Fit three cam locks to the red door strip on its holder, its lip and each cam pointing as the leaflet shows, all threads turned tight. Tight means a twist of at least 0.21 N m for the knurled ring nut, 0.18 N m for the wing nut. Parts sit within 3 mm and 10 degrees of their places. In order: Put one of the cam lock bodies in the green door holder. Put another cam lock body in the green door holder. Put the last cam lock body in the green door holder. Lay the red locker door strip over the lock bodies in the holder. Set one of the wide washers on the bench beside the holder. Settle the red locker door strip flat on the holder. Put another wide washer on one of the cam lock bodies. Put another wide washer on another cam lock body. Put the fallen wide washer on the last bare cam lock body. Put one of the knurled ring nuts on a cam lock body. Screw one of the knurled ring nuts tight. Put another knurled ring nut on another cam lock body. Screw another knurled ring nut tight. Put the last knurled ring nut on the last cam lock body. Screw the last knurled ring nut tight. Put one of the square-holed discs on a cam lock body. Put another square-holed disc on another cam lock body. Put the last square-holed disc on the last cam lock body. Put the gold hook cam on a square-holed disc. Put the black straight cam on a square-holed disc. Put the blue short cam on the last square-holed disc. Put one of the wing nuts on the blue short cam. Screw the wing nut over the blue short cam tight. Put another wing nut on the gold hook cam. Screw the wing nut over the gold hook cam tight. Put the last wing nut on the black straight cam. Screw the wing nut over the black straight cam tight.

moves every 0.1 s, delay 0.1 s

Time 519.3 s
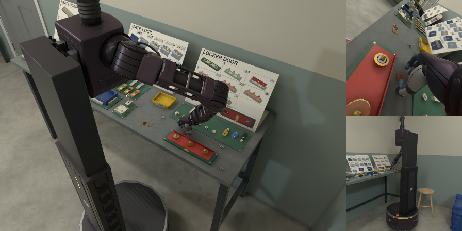C543 R514746487500600500438500578020t514517590i514562592m505536562r491534555l482532550e533647435

R499508500
R499506500
hold
hold
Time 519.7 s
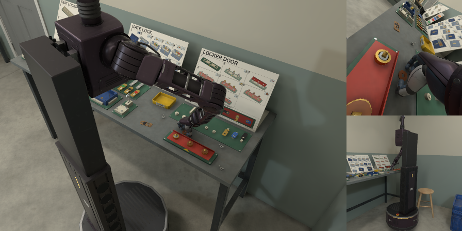C543 R514749487500600500438500578020t514517590i514562592m505536562r491534555l482532550e532650435

Ri500501500
hold
hold
Rt500505500i500495500
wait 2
Ri501495500
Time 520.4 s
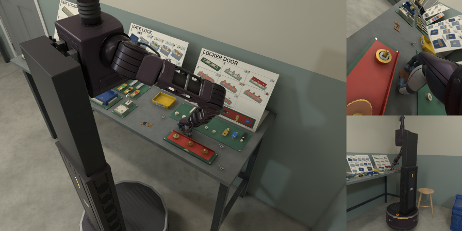C543 R514749487500600500438500578013t514521590i514558591m505536562r491534555l482532550e532650435

Ri501495500
Rt500498500i500498500
Rt500500499i500499499m500500499r500500499l501501499
Rt500503499i500498499m500500498r500500498l501501498
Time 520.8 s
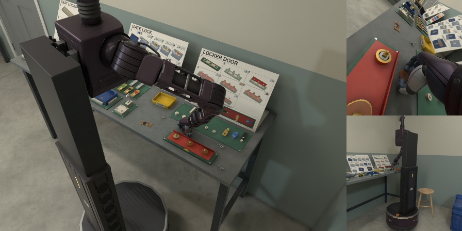C543 R514749487500600500438500578013t514520590i515555591m506536562r491534555l482533550e532650435

Rt500503499m500500497r500500497
R499501500t501504499i501496499m500500497l500500498
Rm500500497r500500498l500500498
R499500500m500500497r500500498
Rr500500498l501500498
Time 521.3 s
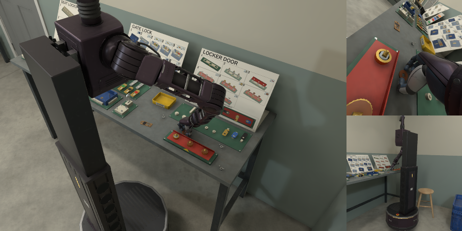C543 R514749487500600500438500578012t514521591i515556591m506536558r492534552l482533547e532650435

hold
Rt500502499m500501498r500501498l500501498
hold
hold
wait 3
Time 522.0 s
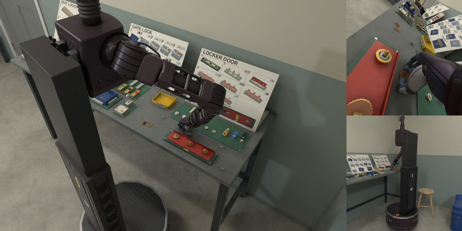C543 R514749487500600500438500578013t514521591i515556592m506537555r492534549l482534545e532650435

R499500501
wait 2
R499499500
hold
R499498500
hold
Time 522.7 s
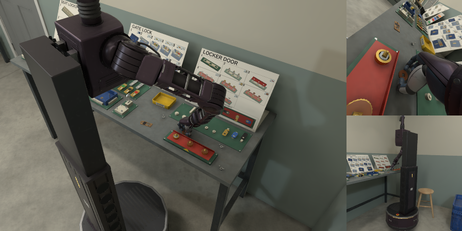C543 R514749487500600500438500578013t514521591i515556592m506537555r492534549l482534545e532649435

hold
hold
R499494501
R499488500500499499500
